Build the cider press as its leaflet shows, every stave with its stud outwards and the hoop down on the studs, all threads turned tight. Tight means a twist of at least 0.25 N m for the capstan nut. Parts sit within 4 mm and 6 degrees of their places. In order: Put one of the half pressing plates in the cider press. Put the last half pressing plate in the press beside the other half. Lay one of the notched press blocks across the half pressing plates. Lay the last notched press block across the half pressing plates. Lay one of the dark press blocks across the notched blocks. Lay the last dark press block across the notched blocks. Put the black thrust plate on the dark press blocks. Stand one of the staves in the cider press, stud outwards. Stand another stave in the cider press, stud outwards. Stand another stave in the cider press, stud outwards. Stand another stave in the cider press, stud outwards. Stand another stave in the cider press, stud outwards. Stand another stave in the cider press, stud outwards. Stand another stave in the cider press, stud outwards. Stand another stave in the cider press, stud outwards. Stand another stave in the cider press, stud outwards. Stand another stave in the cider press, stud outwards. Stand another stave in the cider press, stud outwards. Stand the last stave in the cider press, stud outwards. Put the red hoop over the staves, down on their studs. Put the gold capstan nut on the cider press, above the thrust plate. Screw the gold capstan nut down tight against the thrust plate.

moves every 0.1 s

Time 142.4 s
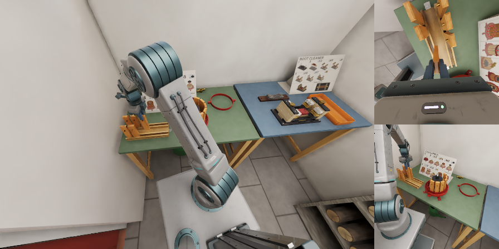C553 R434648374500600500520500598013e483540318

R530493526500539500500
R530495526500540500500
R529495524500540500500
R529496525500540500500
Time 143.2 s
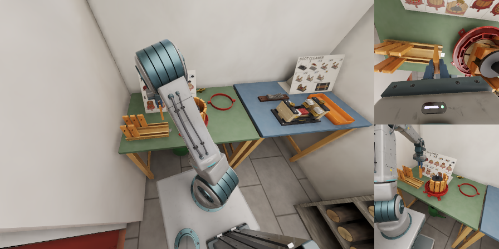C553 R459643394500600499597500523013e485541322

R530496523500540500500
R531496522500540500500
R532495522500539500500
R533496521500539500500
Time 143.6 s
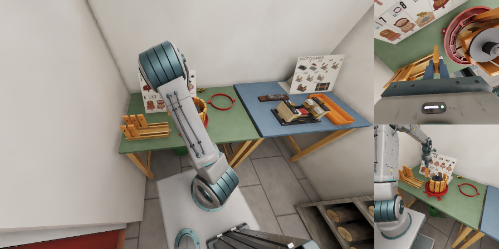C553 R471642403500600499595500467013e485543326

R533496520500540500500
R533496518500540500500
R534496516500540500500
R535496515500540500500
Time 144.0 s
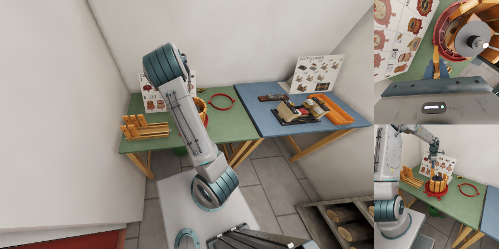C553 R485640411500600499562500422013e486546330

R538497513500539500500
R541498513500534500500e504507512
R541499512500527500500e506507513
R531505509500517500500e505508512
